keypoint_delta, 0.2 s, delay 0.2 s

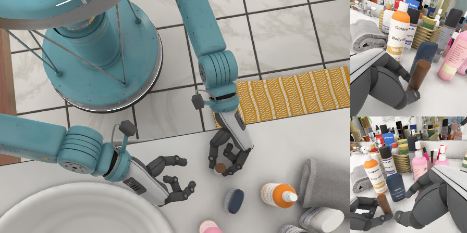R 7 760 11, 71 65 27, 36 0 -93, 18, tips 16 24 124, 16 71 125, 6 43 74. L 83 833 27, -40 56 -73, -88 0 48, 6, tips 15 -32 123, 17 -62 124, 6 -44 65. Camera 863, -2 99 17, 100 2 0

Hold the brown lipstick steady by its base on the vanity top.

R522524506499499504502499495t500496500i500503500m500500501 L473508501504499497494499502t505470487i504529486m500499498
